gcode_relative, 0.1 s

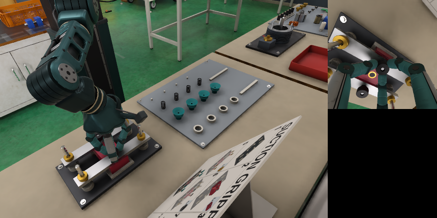R 448 -279 920, 7 -7 -100, 2 -100 7, 23, tips 0 -19 151, 17 10 152, -17 10 152. Base. Camera 790 -424 1350, -53 53 -66, 74 67 -6

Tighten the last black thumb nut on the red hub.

G91 G1 X0.0 Y0.0 Z0.0 A1.2 B-0.7 C-12.2 S7.9
